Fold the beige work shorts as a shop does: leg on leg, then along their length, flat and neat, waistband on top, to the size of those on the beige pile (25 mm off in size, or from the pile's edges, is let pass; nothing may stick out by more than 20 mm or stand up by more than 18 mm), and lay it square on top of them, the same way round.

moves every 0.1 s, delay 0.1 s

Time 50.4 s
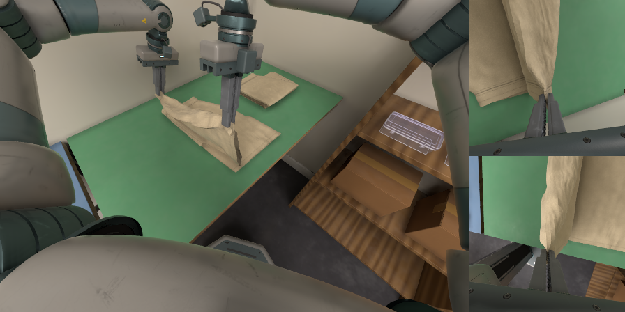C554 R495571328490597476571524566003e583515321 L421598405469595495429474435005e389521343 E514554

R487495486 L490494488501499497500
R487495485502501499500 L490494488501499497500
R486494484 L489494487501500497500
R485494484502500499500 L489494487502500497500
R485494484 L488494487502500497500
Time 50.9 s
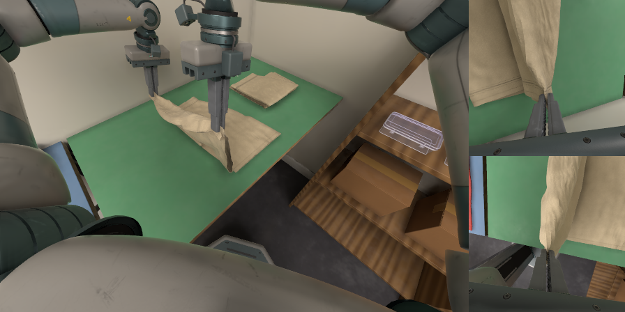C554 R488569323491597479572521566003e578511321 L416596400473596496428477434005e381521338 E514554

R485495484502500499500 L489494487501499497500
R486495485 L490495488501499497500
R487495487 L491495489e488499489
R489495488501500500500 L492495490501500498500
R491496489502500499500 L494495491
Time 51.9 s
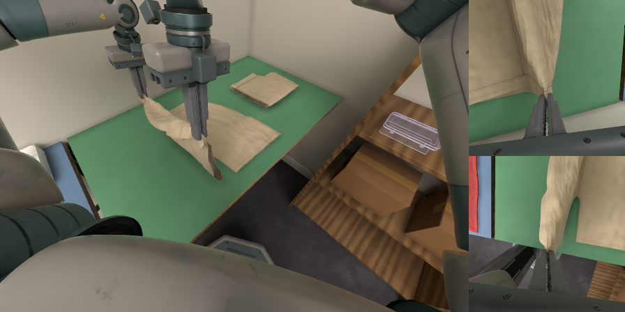C554 R479566315493598482572517567003e568505320 L410594394478598499428483433005e370522329 E514554

R501499498
hold
hold
hold
hold
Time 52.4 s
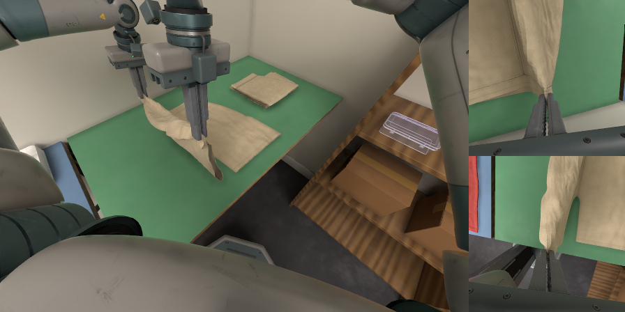C554 R479566315493598482572517567003e568506320 L410594394478598499428483433005e370522329 E514554

hold
hold
hold
hold
hold
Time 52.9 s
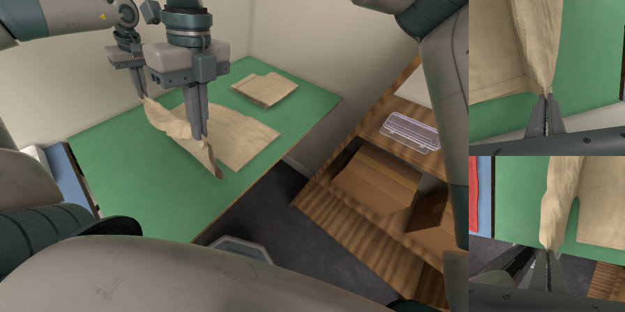C554 R479566315493598482572517567003e568505320 L410594394478598499428483433005e370522329 E514554

hold
hold
hold
hold
hold
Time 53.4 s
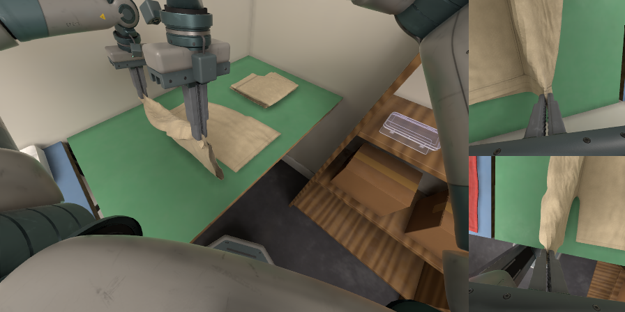C554 R479566315493598482572517567003e568505320 L410594394478598499428483433005e370522329 E514554

hold
hold
hold
hold
hold
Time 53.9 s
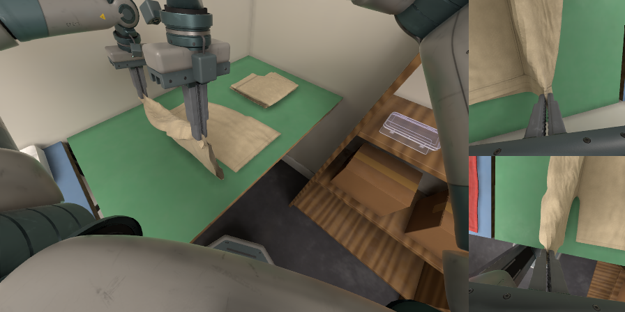C554 R479566315493598482572517567003e568505320 L410594394478598499428483433005e370522329 E514554

hold
hold
hold
R505500502500500500500 L503499501
R509502506499500501500 L505500504500500501500
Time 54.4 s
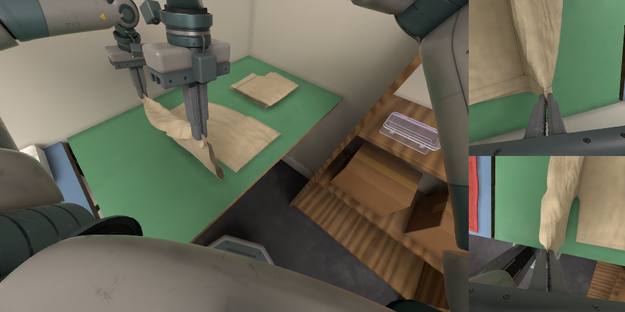C554 R479566315493598482572517567003e568506320 L410594394478598499428483433005e370522329 E514554

R513503510 L508500506500500502500
R514503511498500501500 L509500506
R515503512498500501500 L508500506500500502500
R515504512498500501500 L508500507500501502500
R516505513499500501500 L509501507500501503500
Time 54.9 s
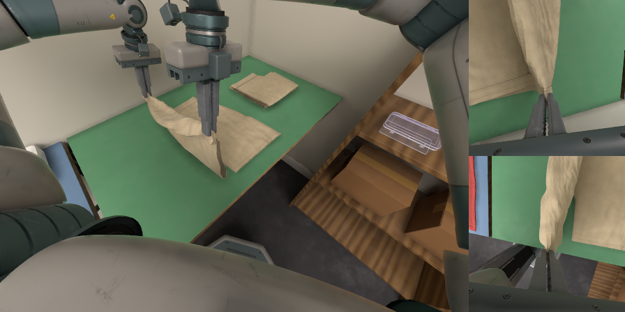C554 R485568320491597479572521566003e574509321 L413594397476597498428481433005e374521332 E514554

R518506514498500501500 L510501508500501503500
R519506515498500501500 L510502508499500503500
R519507515498500502500 L510502509499500503500
R519508515497500502500 L511503509500500503500
R520509516497500503500 L511503509500501503500
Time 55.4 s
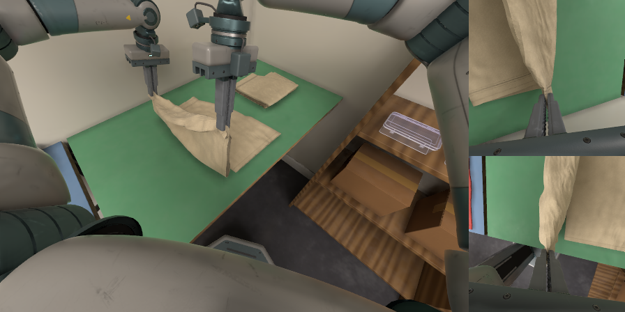C554 R493571327489596476571525566003e581515322 L417596401471596496429476434005e381520338 E514554

R520510516496500503500 L511503509500501503500
R521511517496500503500 L511503509499501503500
R521512517495500503500 L511504509499501504500
R521513517496500503500 L511506510499501505500
R520514516496499503500 L511506510499501505500
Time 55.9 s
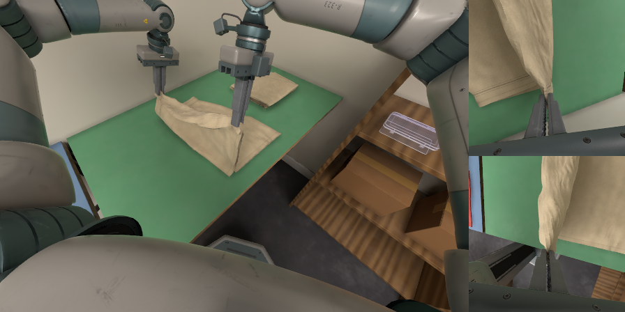C554 R502576335484594469570533563003e589523322 L422598406466594495429471435005e389521343 E514554

R521515516496499503500 L512507510499501505500
R520517516495499503500 L512508509499501505500
R520518517495500503500 L511508510499501506500
R519520516495500503500 L510509510499501506500
R519520515495500504500 L510509509499501506500
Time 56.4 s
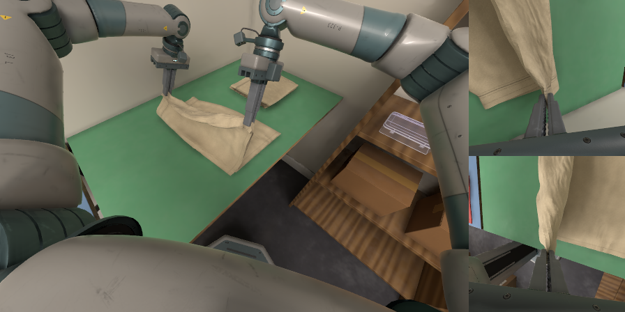C554 R511584343480590462567541561003e594533322 L427602411459591494431464437005e400523349 E514554

R518521514495499504500 L510509508498501505500
R518521513496499504500 L509510507498501505500
R517522513496499503500 L509510507498501505500
R516522512496500503500 L509511507498501506500
R515523512496500503500 L508511507498501506500
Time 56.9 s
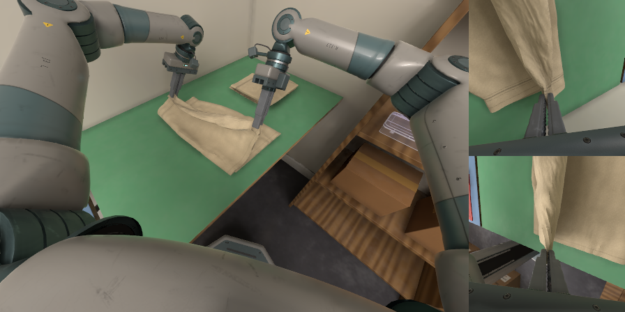C554 R519594350475586455564550559003e597542321 L431608415451587491433457439005e412527354 E514554

R515523511496500504500 L508511507498501505500
R514523510496500504500 L507511506499501505500
R512523509497500504500 L507511505499501505500
R511523508497499503500 L506511504498501505500
R510522507497499503500 L505511504498501504500
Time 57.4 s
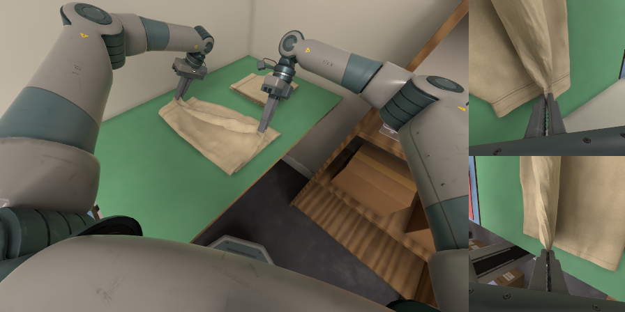C554 R524606355470581450561557555003e598552321 L434613418445583490436450441005e423532358 E514554

R510521505497500503500 L504511504498501504500
R508521505497500503500 L504510503498501504500
R508520504497500503500 L504510502498501504500
R507519504497500503500 L503509502498501504500
R506518503498500502500 L502509502497500503500
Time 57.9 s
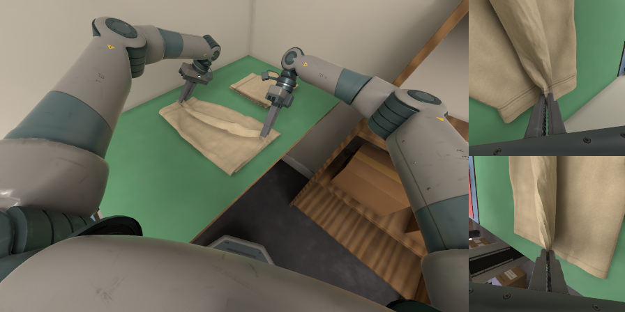C554 R528616358466577446558563552003e596559321 L436619420440579487439444444005e431539360 E514554

R505517502498500502500 L502508502497500503500
R505516501498500502500 L501508501498500503500
R504514501498500502500 L501507500499501503500
R503510500 L500504500
hold
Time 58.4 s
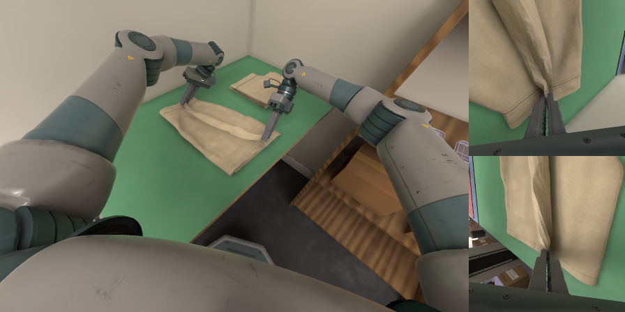C554 R530623360463573443555567550003e593565321 L437623421437576484441440446005e439545360 E514554

hold
hold
hold
R501499500 L500499499
R502499501 L500499500
R504499502499499500500 L501499500
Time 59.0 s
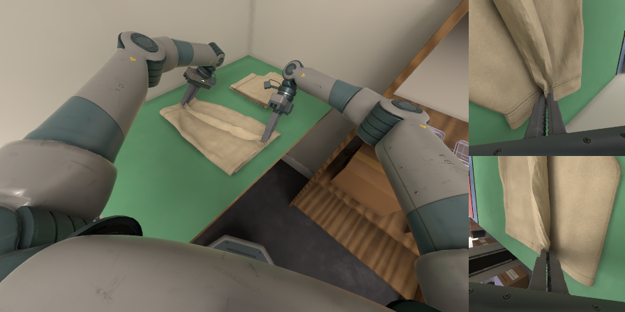C554 R531624360463573443555567550003e593566322 L437623422437576485441440446005e440546361 E514554

R505499503 L501499501500500500500
R505499504 L502499501
R505499504 L502499501
R505499504 L502499501
R506499504 L502499501
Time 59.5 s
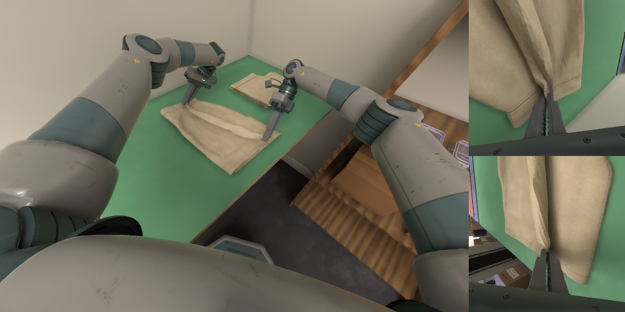C554 R532624362463573442555567550003e590565322 L438623423437576484441440446005e442547361 E514554

R505499504 L502499501
R504499503 L502499501
R503498501
hold
R502499499500499500500
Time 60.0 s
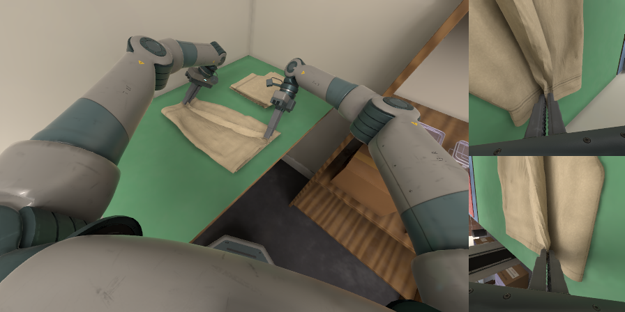C554 R534624364463573442555567550003e588565323 L439623423437576484441440446005e444548360 E514554

hold
hold
R500498497 L498498497
R499496496500500500510 L497497496499500500510
R498495495 L496495495499500500509
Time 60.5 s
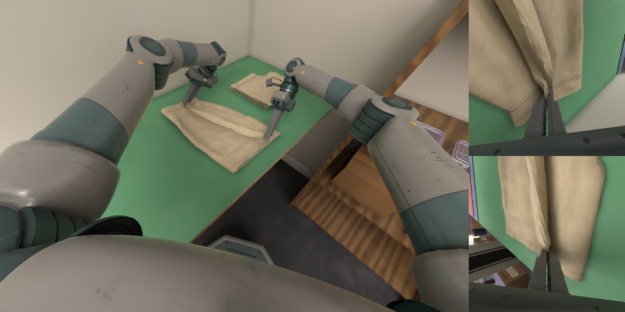C554 R534624364463573442554567550003e588565323 L438623423437576484441440446005e444547360 E514554

R497494495500500500510 L496495495500500500513
R496494495 L496494494
R496494495500500500510 L496495494500500500510
R496495495 L496495494
R497495495500500500510 L497496495500500500510
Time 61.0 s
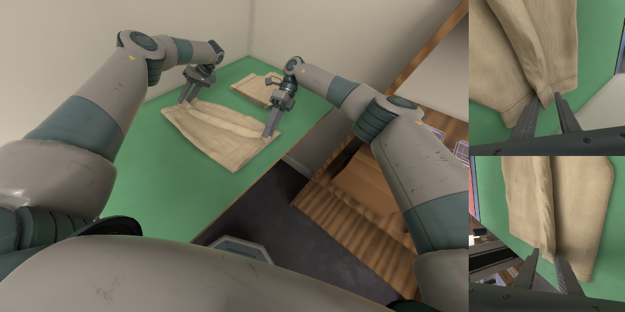C554 R532621362464573442554567550033e590564323 L437622422437576484441440446034e440545361 E514554

R498496496 L498495496
R499497497
L499498498
hold
hold
hold
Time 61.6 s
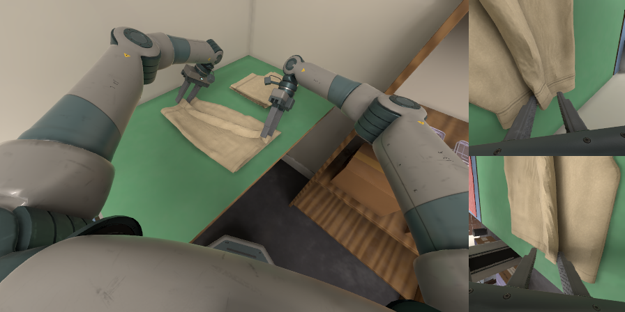C554 R531620362464573442554567550043e590564323 L436621421437576484441440446044e438543360 E514554

hold
hold
L500498497
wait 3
R500499499503500498503 L501499499502499497503
R500499500507501495505 L501499499504499494505e490493499
R500499500510501493500 L502499498505498491500
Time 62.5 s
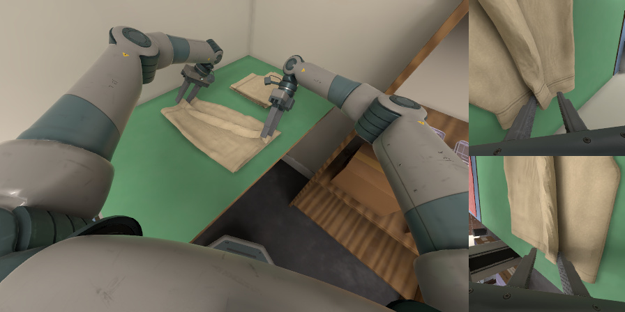C554 R531621361464573442555567551047e591563322 L436621420438577484441440446047e437543360 E514554

R501499500511501492503 L503499498506498489503
R501499501512501491500 L503499498507498487500
R501500502513502490503 L503500499507498486504
R500501501514502489500e508482499 L503500499508498485500
R500501501515502489504 L503500499508498484503
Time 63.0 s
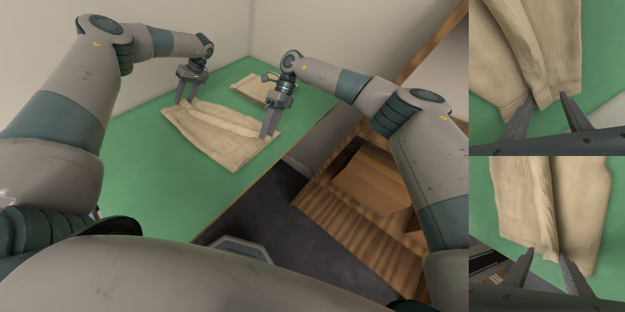C554 R531621362474586457564549560054e597558321 L437621420452587490433457439056e423537358 E514554

R501500502516501488500 L504500499509498484500
R501500502516501488503 L504500499508498484504
R500501502515501488500 L504500499508499484500
R500502502515501488504 L503501499508499483503
R500502502514500488500 L504501499508500484500
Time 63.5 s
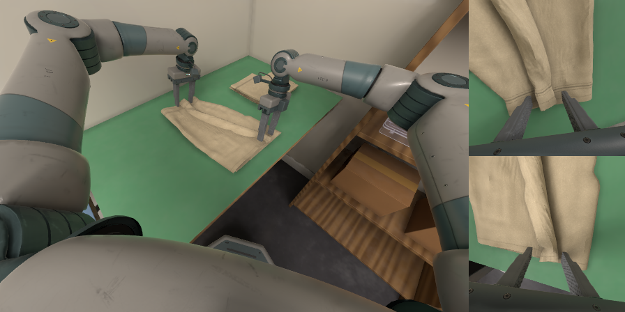C554 R531622364491597479572520566061e600549320 L438622421476597501427482433063e405534353 E514554

R501502501514500489500 L503501498508500485500
R501502501513500490500 L504500498507500486500
R501502501512500491504 L503500498507499487504
R500502501510500491500 L503500499506500488500
R500502501509500493500 L502501499505500490500
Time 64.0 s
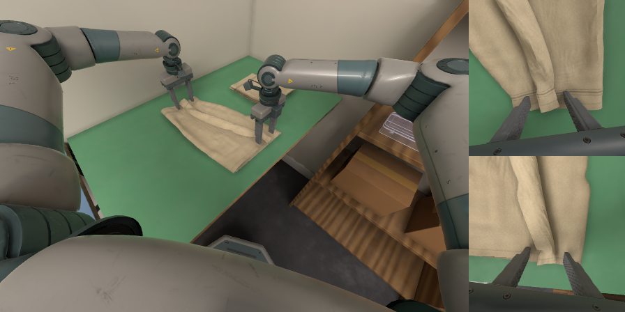C554 R532623365509600500573493568069e598543321 L440623421499599513427508432070e389536346 E514554

hold
R500500499503500498500
R501499499
R501499499
L500499498
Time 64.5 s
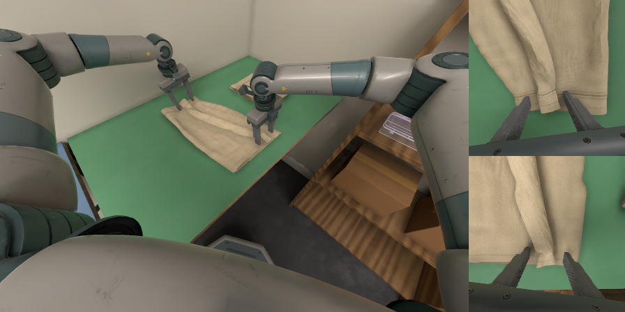C554 R531624365516598509572482567069e595541322 L440623421508598517428517433070e384538343 E514554

R501499499
R503499501 L502499501
R506499503 L505498503
R509500506499500500500 L508499506
R510500507 L510499507
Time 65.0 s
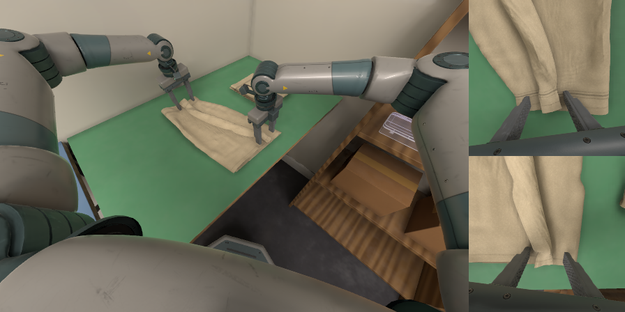C554 R533624366516598509572482567069e596541322 L441623422508598517428517433070e385538344 E514554

R511499509 L511499508
R511499509 L511498509
R512499510 L512498509
R513499510 L513498510
R513499510 L513498510
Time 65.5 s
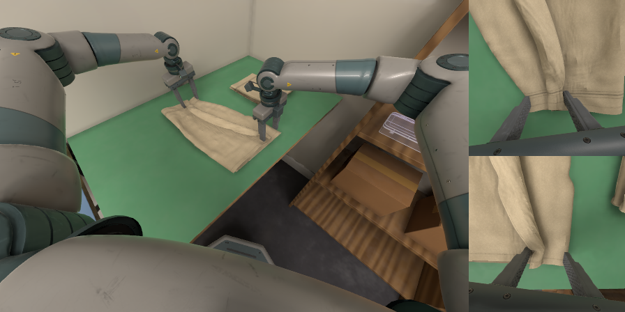C554 R537624371516598508572483567069e598542321 L446623426508598516428517433070e390539347 E514554

R513499510 L512498510
R512499510 L511499509
R511499509 L510499508
R509499507500501500500 L509499507
R508499506 L507499505
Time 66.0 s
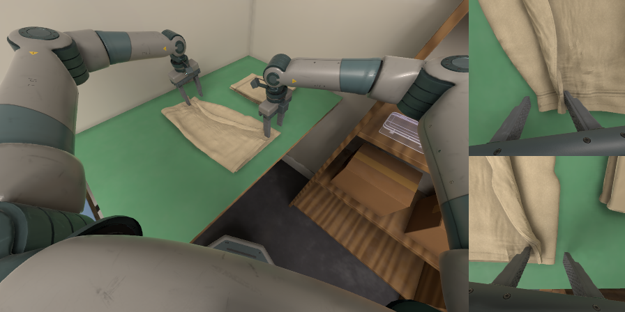C554 R543624376516598507572483567069e599542321 L451623430508598516428517433070e397540350 E514554

R505499503500500500500 L505499503
hold
L501498499
hold
hold
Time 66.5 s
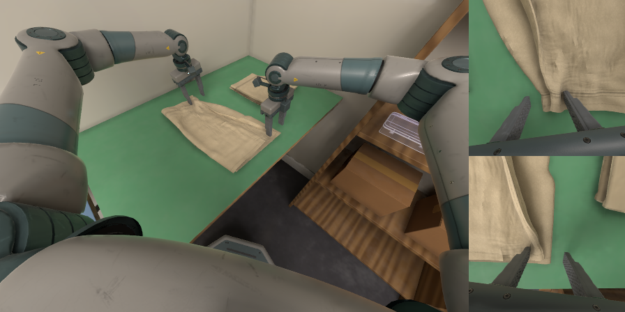C554 R544624377516598507573483567069e600542320 L452623432508598517428517433070e399540352 E514554

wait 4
R503499501 L503499501
R506499504 L506499504
R508499507 L509499506e514502505
R510499508 L510498508501500499500e516500507
R511499509 L512498509e517503507
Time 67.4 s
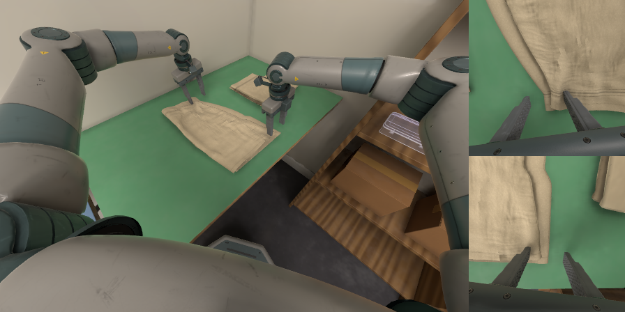C554 R546624379516598507573483567069e600542320 L454623433508598517428517433070e401540353 E514554

R512499509501500500500 L511498510e519505508
R512499510 L513499509500501500500e521507508
R512499510 L512498509e521504507
R512498509 L512497509
R510496508 L511496508
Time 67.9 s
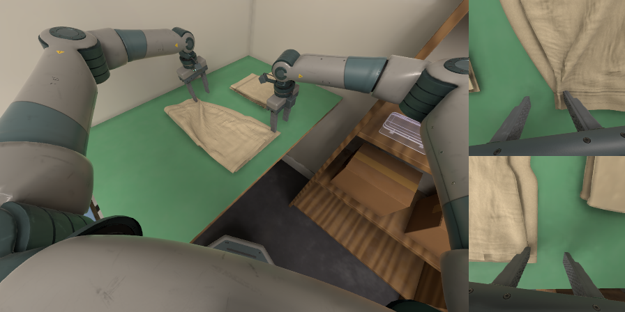C554 R551624383516598508573483567069e601543320 L459623438509598517427518434070e408541355 E514554

R507487508499500501500 L511488506501500502500
R503479508498500502500 L511481502500499504500
R499474505498500503500 L510475498500499505500
R496474503497500503500 L508474495500499506500
R494474501497500503500 L506474494500500506500
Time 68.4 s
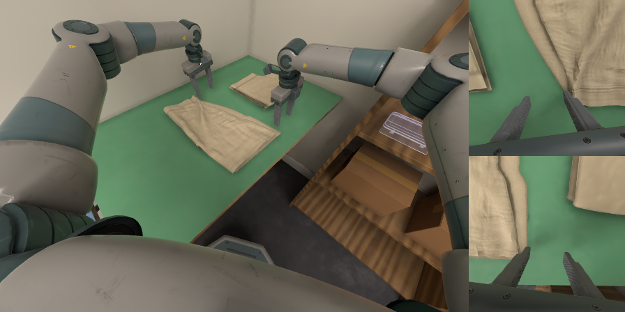C554 R553618387514599506573486567069e600540320 L464618440505598517427515433070e415538357 E514554

R492474501497500503500 L505474493500500506500
R488474498498500503500 L502474489499500505500
R483473495499500504500 L499473484498500504500
R480473493499500504500 L496473481497500503500
R479472492499500504500 L496472481
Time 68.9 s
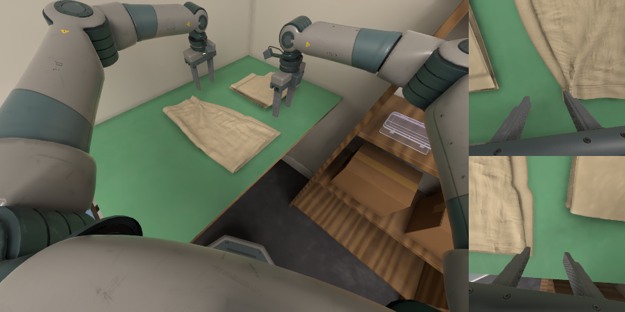C554 R548607387509600502574492567069e597535321 L465606436497599516426508433070e417530356 E514554

R479473492499500504500 L496473480498500502500
R478473492499500504500 L496473480497500503500
R479473492499500504500 L496473480497500503500
R480475492499500504500e490487501 L497474482497500503500
R487482495 L498482487
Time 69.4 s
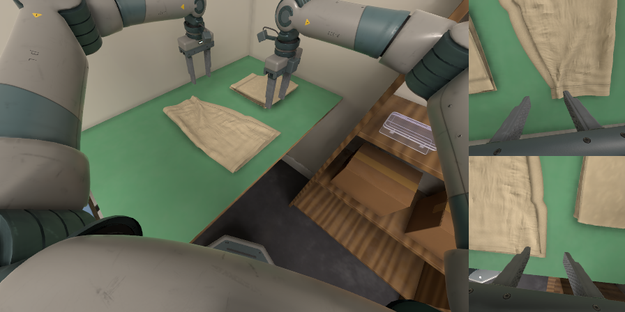C554 R538594385503600500574498567069e594530321 L463594428493599512426503433070e413523354 E514554

hold
R499498498
hold
hold
R498500500500503500500 L500499493500496499500
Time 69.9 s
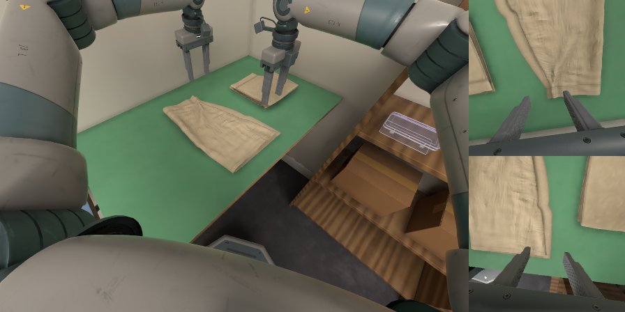C554 R535590384500600500574500567069e593527321 L462590425491599510426501433070e413520353 E514554

R495501501501507500500 L498500487500493499500
R492503502501509500500 L497501482500490499500e491497496
R491504502500511500500 L497502481499489499500e492497496
R491504502500512501500 L497502479499488498500
R490504503500513501503 L498503478499487498500
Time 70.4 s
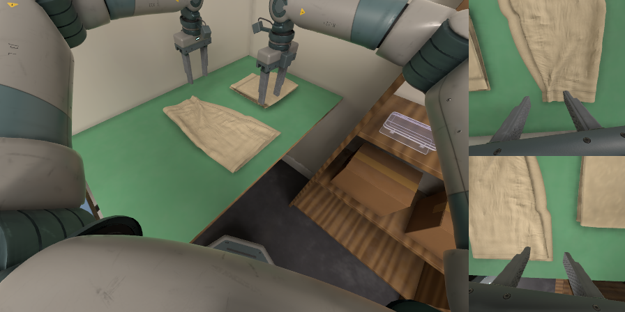C554 R532591385501600500580500560069e590527322 L461591421491599509434501425070e409519351 E514554

R489505503500514500500 L497503476499486498500
R488505503500515500500 L497503475499485498500
R487505503501516500500 L497504474498484497500
R487505504501516500500 L497504473498484497500
R486506504501517500500 L498505472498483497500
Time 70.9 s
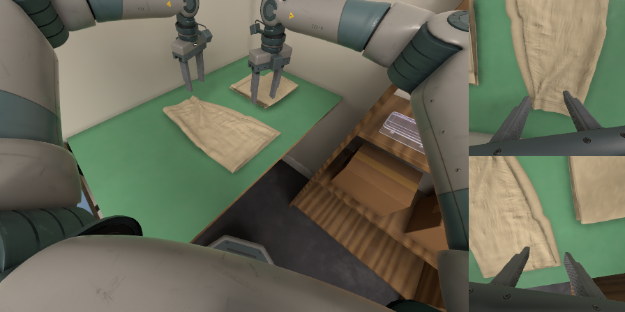C554 R527594387500600500592500540072e585528324 L459593410493600506452502412070e401518348 E514554

R486506504500517500500 L498505472499482498500
R485506504500518500500 L499505472499482498500
R485506504500519500500 L500505472498482497500e488498493
R485507504501519501500 L501505472498481497500e488499493
R485507504501519501503 L501506472498481497500
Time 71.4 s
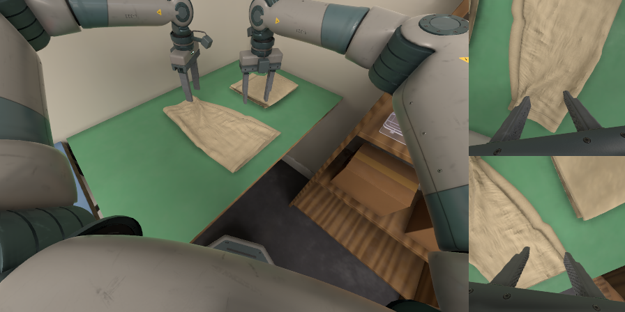C554 R520597389500600500599500513072e577530326 L458596398496600503478502402070e393518345 E514554

R485507504501519500500 L501506472499481497500
R485507504500519500500 L502506473499481498500
R484507504500519500500 L502506474499481499500
R485507504500519500500 L502506474499481499500
R485507504501518500500 L503506475500481499500
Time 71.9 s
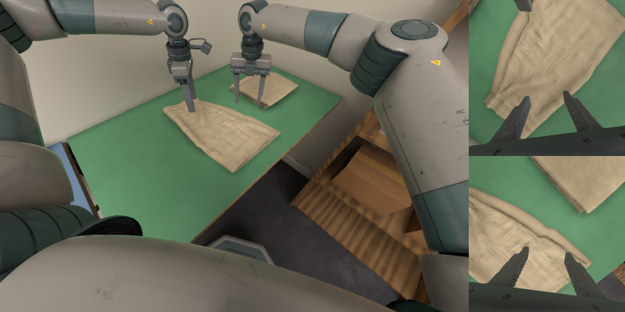C554 R513601392500600500598500482075e570532328 L459599386500600500509501400070e388518341 E514554

R486506503501518500503 L503506476500482500500
R486506503501517500500 L503506477500482500500
R487506503500517500500 L503506478499483500500e499499499
R487506503500516500500 L504506479499484500500e499498499
R488506502500515500500 L504506480500485500500e499498499
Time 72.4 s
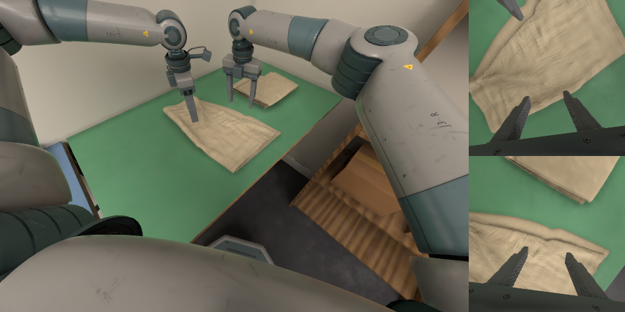C554 R506604394500600500589500455078e561534329 L459603376500600500537500407070e384518339 E514554

R489506502501514500500 L504506481500485500500
R490505502501514501500 L504505482500486500500
R490504501501513501500 L504505484500487500500
R491504501500512500500 L504504485500488500500
R491504501500511500500 L504504487500489500500
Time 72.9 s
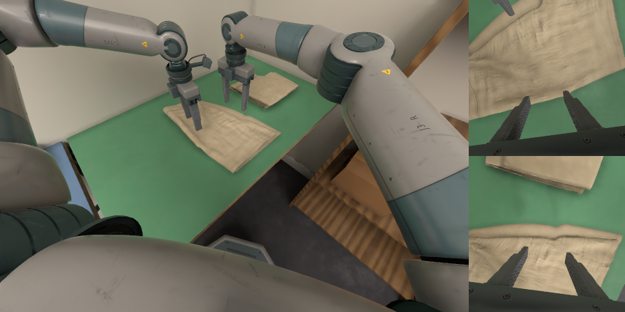C554 R501607396500600500577500436078e555536329 L461606368500600500558500418070e384518339 E514554

R492503501500510500500 L504503488500490500500
L503502492
R499500499
hold
hold
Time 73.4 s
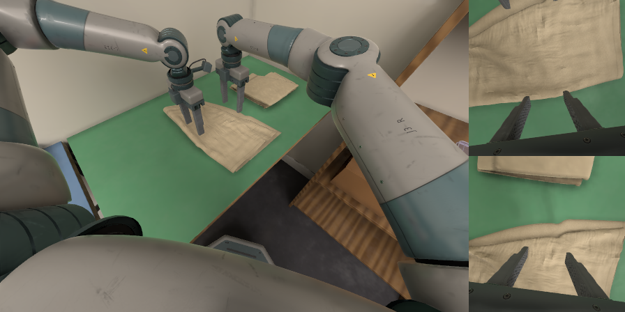C554 R498609397500600500568500427078e550538329 L462608364500600500568500426070e384518339 E514554

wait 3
L501499499
hold
hold
R502499498 L502499499
R505499497500501500500 L504499499 B501501502
R508499496 L507499498 B502503504
R512499495500502500500 L510499497500501500500 B503504506
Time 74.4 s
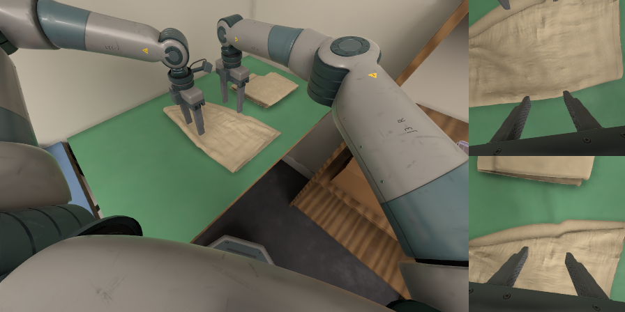C554 R498609397500600500568500427078e551538329 L463608364500600500568500426070e384518339 E514554

R515499494 L513499496500502500500 B503505508
R520498492500502500500 L517499495500502500500e515495508 B504506510
R524498490500503500500 L521499493500503500500 B505507511
R527499488500503500500 L523499493500503500500 B506508513
R530500487500503500500 L526499492500504500500 B506510515
